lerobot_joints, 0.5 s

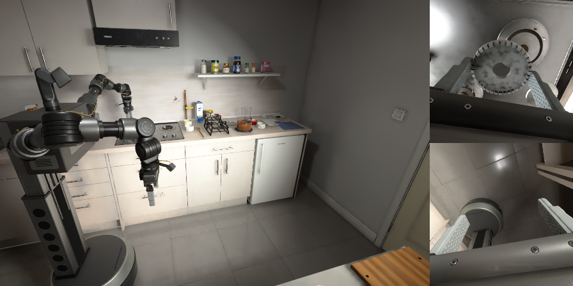R joints 120 40 -127 88 -74 23 134, 563 -387 1078, 0 0 -100, 0 -100 0, 110. L joints 7 116 -53 69 -55 39 66, 187 827 1053, 0 0 -100, 3 100 0, 89. Torso joints 778. Base. Camera 709 -1122 1618, 13 91 -40, 99 -14 1
{"right_j1.pos": 120.2, "right_j2.pos": 39.6, "right_j3.pos": -126.8, "right_j4.pos": 87.9, "right_j5.pos": -74.5, "right_j6.pos": 23.4, "right_j7.pos": 134.1, "right_grip.pos": 100, "left_j1.pos": 7.3, "left_j2.pos": 115.6, "left_j3.pos": -53.0, "left_j4.pos": 69.4, "left_j5.pos": -55.4, "left_j6.pos": 38.9, "left_j7.pos": 65.9, "left_grip.pos": 81, "t1.pos": 777.6, "forward.pos": 0.0, "left.pos": 0.0, "turn_left.pos": 0.0}

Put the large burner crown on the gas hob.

{"right_j1.pos": 120.2, "right_j2.pos": 39.6, "right_j3.pos": -126.8, "right_j4.pos": 87.9, "right_j5.pos": -74.4, "right_j6.pos": 23.4, "right_j7.pos": 134.0, "right_grip.pos": 100, "left_j1.pos": -14.5, "left_j2.pos": 105.9, "left_j3.pos": -43.9, "left_j4.pos": 49.7, "left_j5.pos": -47.1, "left_j6.pos": 47.1, "left_j7.pos": 57.7, "left_grip.pos": 72, "t1.pos": 777.7, "forward.pos": 0.1, "left.pos": 0.0, "turn_left.pos": 0.0}
